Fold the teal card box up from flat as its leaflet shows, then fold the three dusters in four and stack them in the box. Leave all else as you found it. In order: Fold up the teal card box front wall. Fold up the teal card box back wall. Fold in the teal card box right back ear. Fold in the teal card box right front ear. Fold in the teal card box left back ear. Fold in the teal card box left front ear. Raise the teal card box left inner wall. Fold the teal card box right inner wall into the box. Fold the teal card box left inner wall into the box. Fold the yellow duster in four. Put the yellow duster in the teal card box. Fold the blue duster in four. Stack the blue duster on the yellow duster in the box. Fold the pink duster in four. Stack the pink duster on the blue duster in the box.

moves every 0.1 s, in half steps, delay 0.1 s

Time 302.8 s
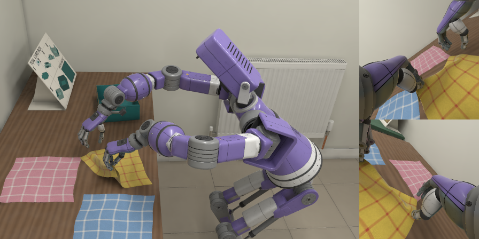C532 R425739577497600497420496440044t515518624i521576625m504577626r487576622e505690635 L452733538475597497596526510000t513458623i521455624m502450626r488454621e533672484

R487544490502484497500
R494544495501492498500
R497538500502496501500
R498524499502496501500
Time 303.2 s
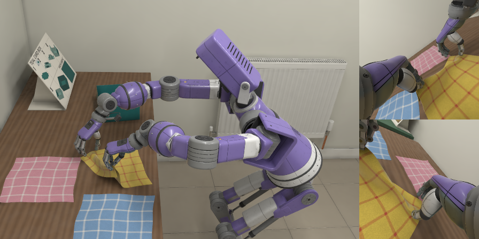C532 R423747575500600499426499432044t515518624i521576625m504577626r487576622e505695628 L452733538475597497596526510000t513458623i521455624m502450626r488454621e533672484

R499514502
R500504500500500500500
hold
R500500500
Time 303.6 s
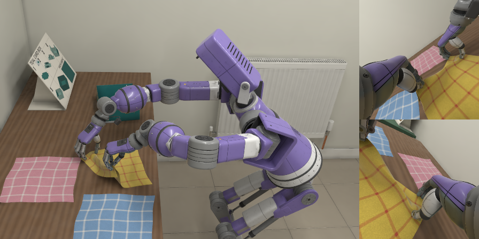C532 R423751575500600499427499431044t515518624i521576625m504577626r487576622e505697627 L452733538475597497596526510000t513458623i521455624m502450626r488454621e533672484

hold
R500504500
R500506500
R500508500
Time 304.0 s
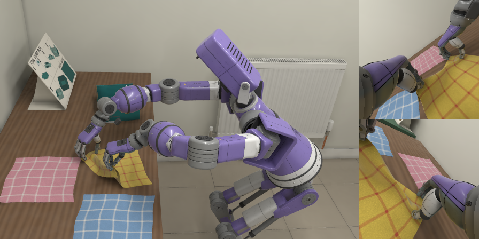C532 R423751575499600500427499431044t515518624i521576625m504577626r487576622e505698627 L452733538475597497596526510000t513458623i521455624m502450626r488454621e533672484

R500508500
R500508500
R500506500
R500506500
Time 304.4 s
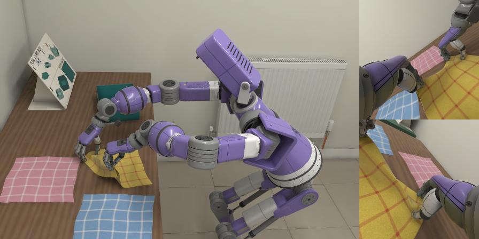C532 R423753575500600500427499431044t515518624i521576625m504577625r487576622e505698627 L452733538475597497596526510000t513458623i521455624m502450626r488454621e533672484

R500508500
hold
hold
Ri500501500
R500508500
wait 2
Rt500505500i500495500m500495500r500495500
hold
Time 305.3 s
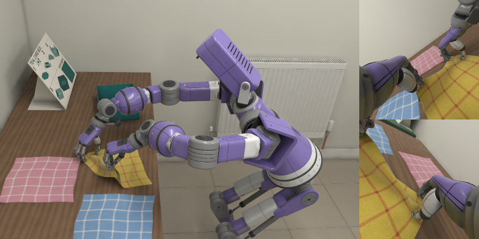C532 R423753575499600499427499431044t515517624i521576625m504576625r487576622e505699626 L452733538475597497596526510000t513458623i521455624m502450626r488454621e533672484

Ri500495500m500495500r500495500
Rt500504500i500495500m500495500r500495500
Rt500504500i500495500m500495500r500495500
Rt500504500i500495500m500495500r500495500
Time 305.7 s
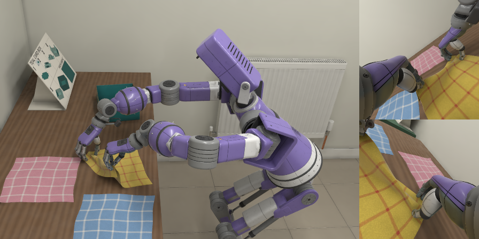C532 R423753575499600500427499431034t515520624i521570625m504569625r487569622e505699626 L452733538474597497596526510000t513458623i521455624m502450626r488454621e533672484

Rt500505500i500495500m500495500r500495500
Rt500505500i500495500m500495500r500495500
Rt500505500i500495500m500495500r500495500
Rt500506500i500495500m500495500r500495500
